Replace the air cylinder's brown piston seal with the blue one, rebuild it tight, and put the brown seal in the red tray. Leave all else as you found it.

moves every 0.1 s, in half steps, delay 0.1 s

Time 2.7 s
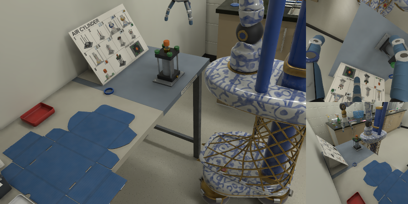C538 R526635587500600501445500417142t500418647i571541647m429541647e581549533

hold
B495501500
B484502500
B474504500
B474504500
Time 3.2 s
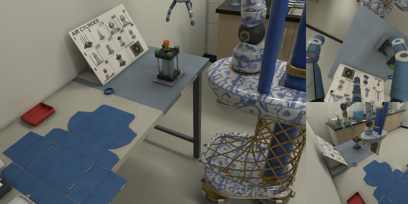C538 R529635584500600500445500417142t500418647i571541647m429541647e584549531

B485502500
hold
hold
hold
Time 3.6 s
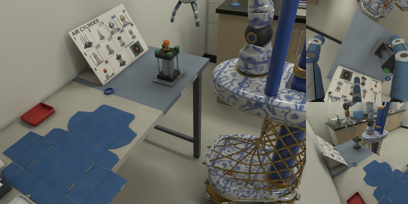C538 R533635581500600500445500417142t500418647i571541647m429541647e589549526

hold
hold
R496500495500508500500t500502500i499499500m501499500
R491498487500516500500t500507500i494497500m506497500
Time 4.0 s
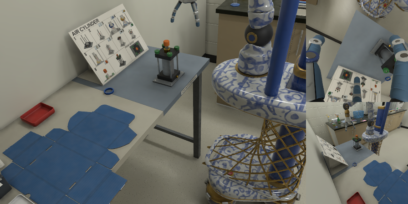C538 R533635581500600501444500417142t500418647i571541647m429541647e589549526

R485498479500526500500t500512500i490494500m510494500
R481500474500534500500t500511500i490495500m510495500
R480500471500538500500t500509500i491495500m509495500
R479498470500538500500t500506500i491495500m509495500
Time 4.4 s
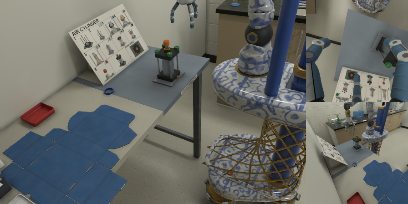C538 R530635576500600501428500431123t500431647i560535647m440535647e589549525

R479498470500538500500t500504500i491494500m509494500
R479498470500538500500t500505500i491495500m509495500
R480498471498540499500t500507500i491495500m509495500
R479498470497538501500t500508500i491495500m509495500
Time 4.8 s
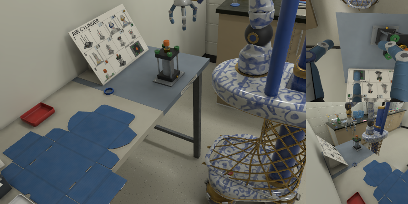C538 R525634568501600501409501459099t500439647i548528647m452528647e588549524

R478500472499538502500t500508500i491494500m509494500
R478498472500538500500t500508500i490494500m510494500
R480498471500538500500t500508500i490494500m510494500
R480500471500538500500t500508500i489494500m511494500
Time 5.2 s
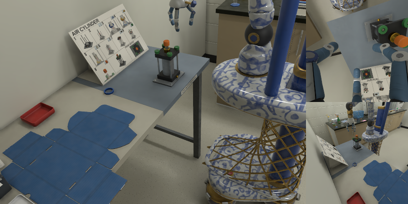C538 R520634562500600500401500486075t500449647i537521647m463521647e587549523

R479498470500538500500t500509500i489494500m511494500
R478498472500538500500t500512499i490494499m510494499
R479500470500538500500t500512499i495497499m505497499
R480500471499538502500t500513500i497498500m503498500
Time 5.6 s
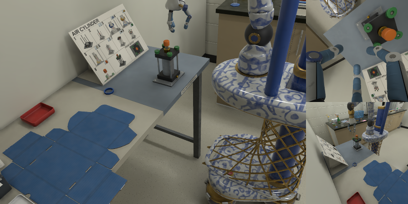C538 R516634556501600501401500512051t500460647i526515647m473515647e586549523

R480498471499538502500t500503500i495497499m505497499
R479498470500538500500t500513495i479488491m521488491
R479498470498538499500t500503500i499500500m501500500
R479498470500540500500t500510498i492495497m508496497
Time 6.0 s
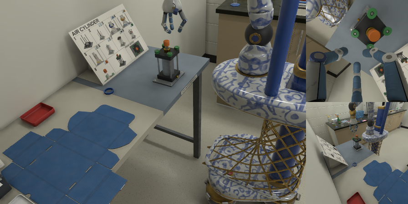C538 R511634549501600500410500543022t500474644i514508642m486508642e584550523

R479498470500540500500t500498502i511506504m489506504
R479500470499538502500
R479500473499536502500t500496502
R481498474500536500500
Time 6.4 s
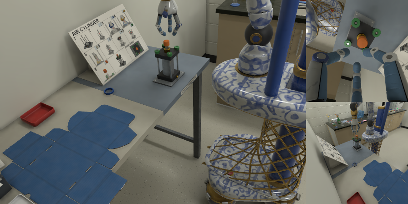C538 R507634543500600500424500565036t500473646i522513646m478513646e582550523

R483498478500530500500
R489500484500520500500
R494500491499510502500
hold
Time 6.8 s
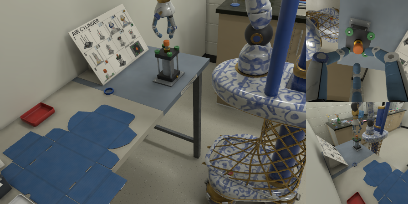C538 R504633539500600500438500578040t500472647i524514646m476514646e580550522

R500500500500500500500
hold
hold
R499518502
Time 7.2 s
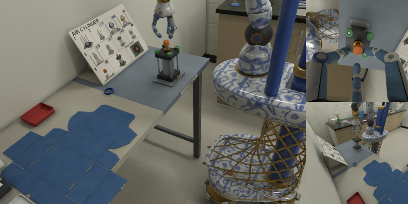C538 R503633539500600500438500579040t500472647i524514646m476514646e580550522

R498538503
R498544503
R499540502
R499526502
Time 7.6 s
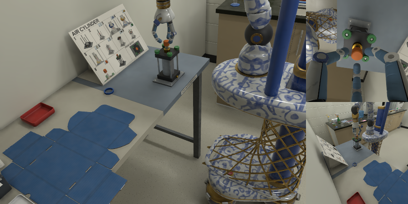C538 R503642539500600500438500578040t500472647i524514646m476514646e577551524

hold
hold
hold
hold
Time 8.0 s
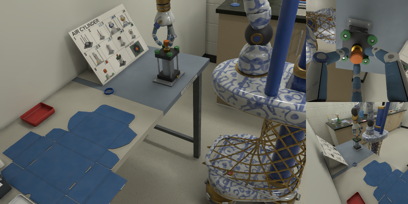C538 R503643540500600500438500578040t500472647i524514646m476514646e577551524

Rt500503500i498499500m502499500
Rt500505500i496498500m504498500
Rt500505500
Rt500505500i496498500m504498500
Rt500505500i496498500m504498500
Rt500505500i496498500m504498500
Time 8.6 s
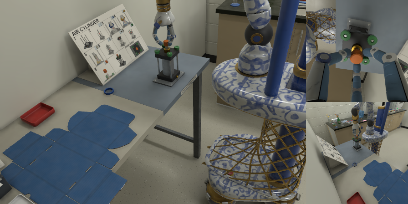C538 R503643540500600500438500578029t500478647i520512646m480512646e577551524

Rt500501500i496498500m504498500
Ri496498500m504498500
Rt500505498i496497498m504497498
Rt500513495i489494494m511494494
Rt500518492i482490489m518490489
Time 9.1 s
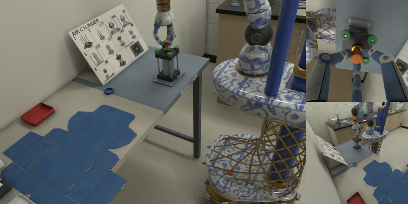C538 R503643540500600500438500578024t500479647i517510647m483510647e577551524

Rt500518491i481489488m519489488
R500496500m518489489
R500484500t500516492i482489489
R500470500
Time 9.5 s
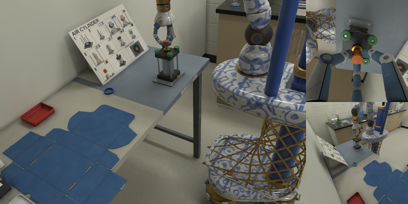C538 R503643540500600500438500578021t500482646i516510646m484510646e577551524

R502460501
R502460501
R500460500
R497460501500502500500
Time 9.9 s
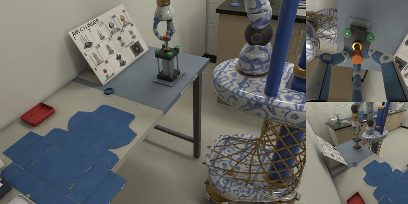C538 R503637540500600500438500578021t500482646i516510646m484510646e579551523

R486470503500506500500
R470486507500512500500
R449522510500522500500
R432556514498530499500
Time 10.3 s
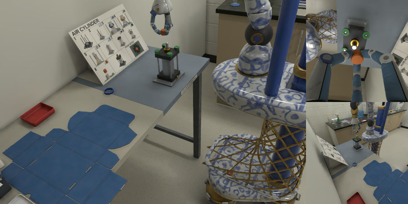C538 R498631541500600500444500583021t500482646i516510646m484510646e574552525

R424572516500534500500
R425580517502534501500
R440590512502528501500
R454600509501520503500
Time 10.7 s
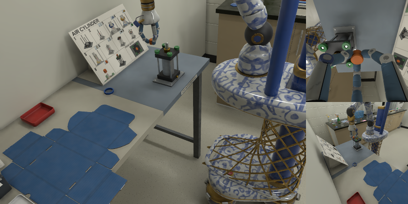C538 R484644543501600500463501593021t500482646i516510646m484510646e560559529

R467604507501516503500
R475608506501512503500
R483610504501508503500
R489604502502506501500
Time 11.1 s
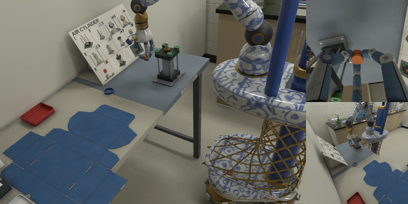C538 R476666545501600499475501597021t500482646i516510646m484509646e547568532

R494586501
R497566501
R502542501i483488489m518489489
R502526501
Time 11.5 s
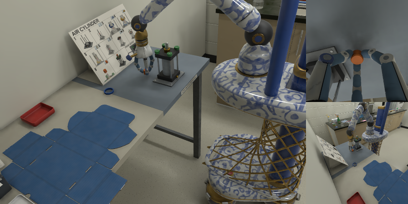C538 R474686545501600500477500597021t500482646i516510646m484509646e538577533

R503512499
hold
hold
hold
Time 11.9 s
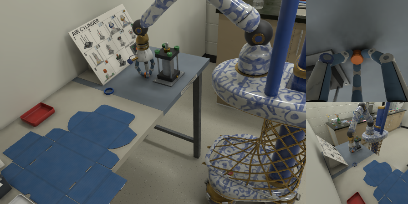C538 R475689545500600500477500597021t500482646i516509646m484509646e538577533

Rt500512495i487491493m514491493
Rt500504498i495497498m505497498
Rt500499500i501500500m499500500
Rt500499500i501501500m499501500
Rt500499500i501501500m499501500
Rt500498500i502501500m498501500
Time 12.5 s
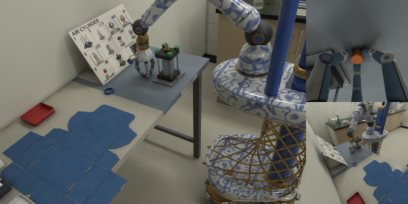C538 R475688545500600500477500597025t500480647i518510646m482510646e538577533

Rt500494500i505502500m495503500
Rt500488500i510505500m490505500
Rt500484499i514508500m486508500
R500496500t500483499i516510500m484509500
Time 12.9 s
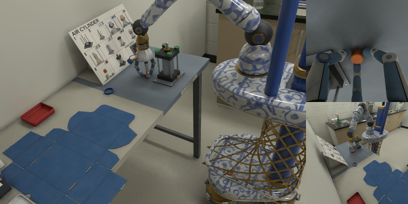C538 R475688545500600500477500597036t500473647i522513646m478513646e538577533

R500478500t500483500i517510500m483510500
R500454500t500483500i517510500m483510500
R502426501499498502500t500482500i517510500m483510500
R504406500500492500500t500484500i514508500m486508500
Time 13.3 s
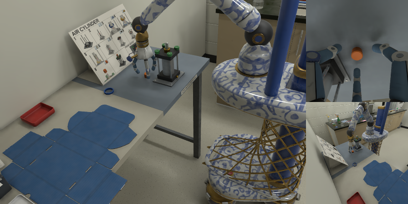C538 R475681545500600500477500597086t500449647i544526647m456525647e542573533

R510396499500484500500
R515392495498476499500e548462499
R519396496499472497500e547466501
R518404497501468498500
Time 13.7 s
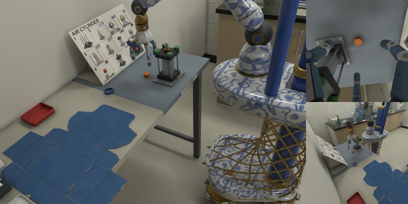C538 R477659545499600500464500593111t500436647i555532647m445532647e552564532

R520428494498464499500
R522450495498462499500
R524466496498462499500
R525474494501462498500
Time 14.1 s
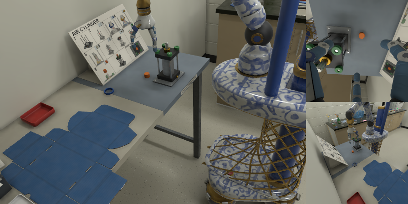C538 R482645544499600500441500581112t500436647i555532647m445532647e560559531

R525478494500462500500
R524478496500464500500
R522480495498464499500
R522484495499462497500
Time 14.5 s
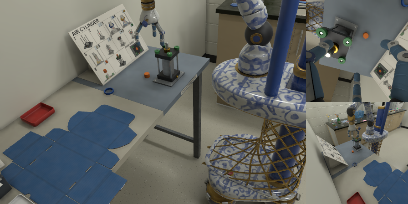C538 R487640543499600500420499561112t500436647i555532647m445532647e565556530

R524490496500462500500
R524492496500462500500
R525492494500462500500
R522494495500464500500
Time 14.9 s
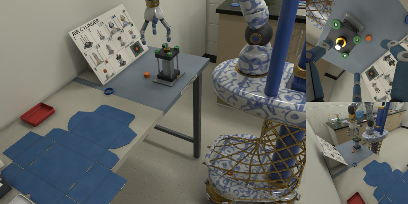C538 R492638542499600500406499535112t500436647i555532647m445532647e571554529

R524496496500464500500
R525498494498462499500
R524498496500462500500
R524502496500464500500
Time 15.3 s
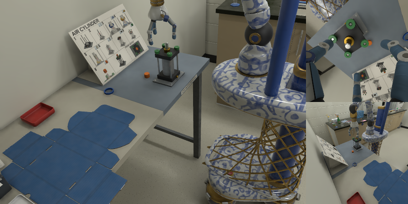C538 R497637541499600500401499511112t500436647i555532647m445532647e574553528

R522508495501464498500
R522516495501464498500
R517530496500476500500
R508538498500488500500
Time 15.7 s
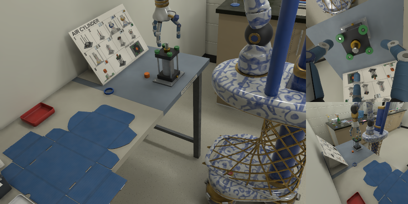C538 R502640540499600500402499481112t500436647i555532647m445532647e578551526

R503526499498494499500
hold
R502500501
hold
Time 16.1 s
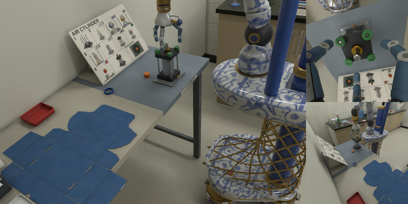C538 R503644540500600499403500477112t500436647i555532647m445532647e577552527

R496500502
R480504509
R465510518
R461516520
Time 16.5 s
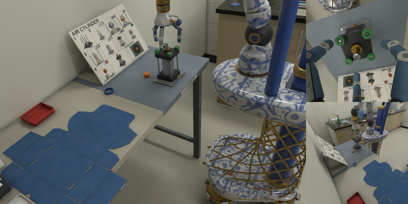C538 R501645541500600499403500477112t500436647i555532647m445532647e575552528

R471522515502500501500
R486526508
R495528497
R502518478
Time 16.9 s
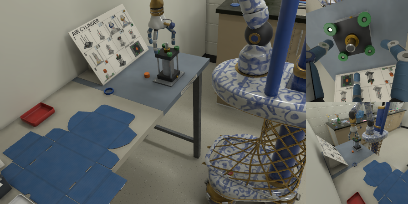C538 R495650544500600500403500477112t500436647i555532647m445532647e568556532

R509506456
R531500447
R552500448
R541500495t500490499
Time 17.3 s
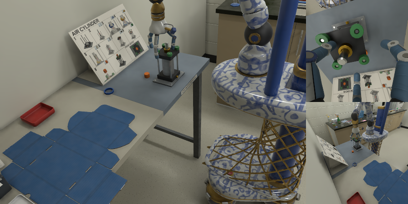C538 R498652535499600500403499476105t500445647i555532647m445532647e573553527

R510498544t500491499
R471500560t500498500
R448500552
R461500506t500510502
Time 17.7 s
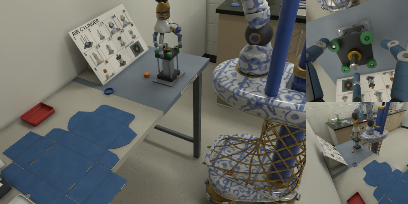C538 R500652541500600500403500478118t500427645i555532647m445532647e572554530

R493500458t500507501
R530498441t500502500
R551500445
R542500493t500489499
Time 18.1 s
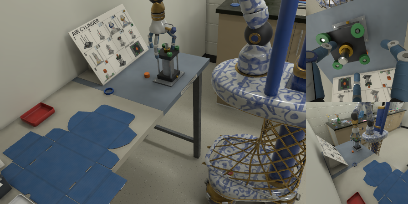C538 R498652535499600500403499476105t500446647i555532647m445532647e573553527

R510500544t500490499
R470502562t500497500
R448500552t500503501
R462500504t500510502
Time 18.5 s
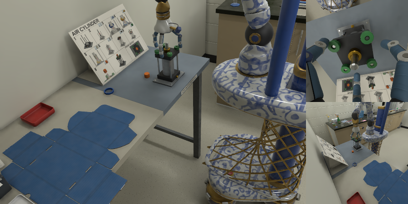C538 R499652542500600500403500478117t500428645i555532647m445532647e569555531

R493500458
R530498441t500502500
R553500446
R542500493t500488499
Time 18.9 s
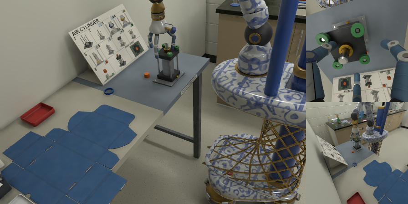C538 R497652537499600500403499476105t500446647i555532647m445532647e570554529

R511500542t500490499
R470502559t500497500
R448500552t500503500
R461500506t500510501
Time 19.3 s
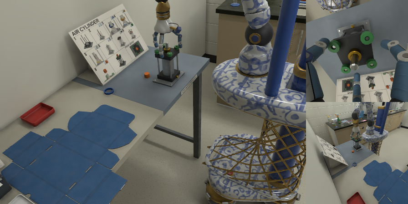C538 R499652542500600500403500478118t500427645i555532647m445532647e570555531

R492500460t500508501
R530498441t500502501
R553500446t500496500
R541502491t500488499
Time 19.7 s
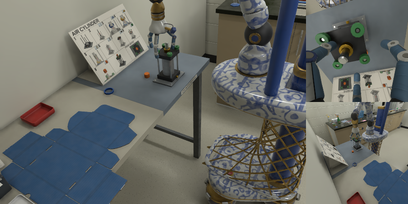C538 R498652535499600500403499476105t500446647i555532647m445532647e573553527

R509500541t500490499
R472500556t500497500
R450500549t500503501
R460500529t500511502
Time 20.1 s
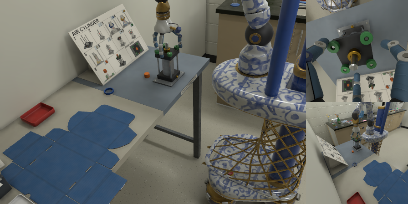C538 R500652540500600500403500478119t500426645i555532647m445532647e572554529

Rt500511501
Rt500503500
hold
R498500496
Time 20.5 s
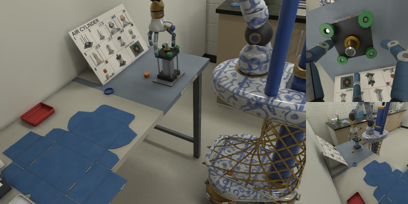C538 R495652544500600500403500477111t500437647i555532647m445532647e568555532

R501500477t500499500
R507500455
R529498447
R552500448
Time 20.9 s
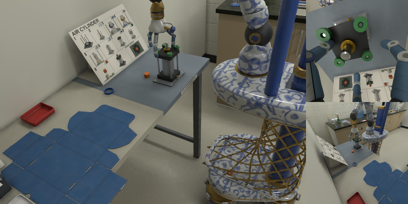C538 R496652538499600500403499476107t500443647i555532647m445532647e570554529

R542502493t500489499
R510500544t500491499
R470500562t500498500
R448500552
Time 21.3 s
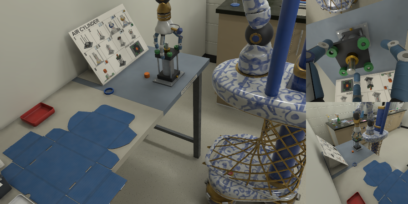C538 R502652537500600500403500477115t500432646i555532647m445532647e574553527

R460500508t500510502
R493500458t500506501
R531498439t500502500
R553500451
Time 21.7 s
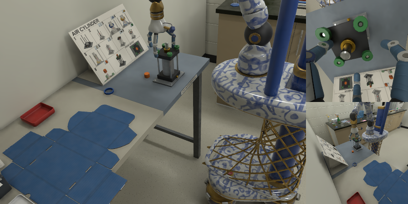C538 R496651538499600500403499477107t500443647i555532647m445532647e570554528

R540500497t500490499
R507500542
R470502555t500498500
R449500546t500505501
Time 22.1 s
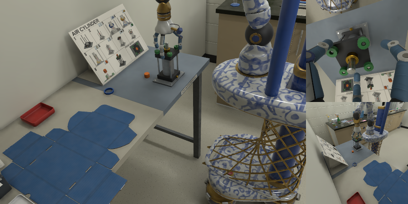C538 R501652539500600500403500477117t500428645i555532647m445532647e572554529

R447500523t500510502
R458500502t500508501
R467500493t500502500
R468500499
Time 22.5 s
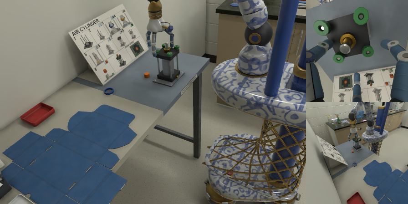C538 R492652543500600500403500477111t500437647i555532647m445532647e566557532

R478500519t500498500
R487500544t500499500
R470498555
R449498551
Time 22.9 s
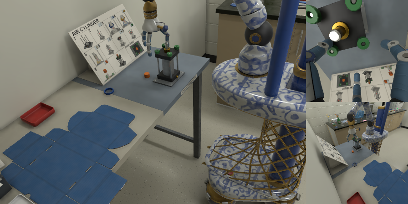C538 R488652546500600500403500478115t500432646i555532647m445532647e562559534

R459500505t500510501
R493500455t500507501
R530498441t500501500
R552500448
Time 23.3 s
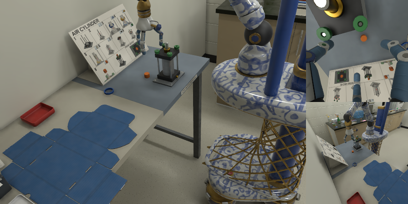C538 R481651549499600500403499477108t500441647i555532647m445532647e557562536

R539500494t500489499
R509498541t500492499
R471502560t500498500
R449500555
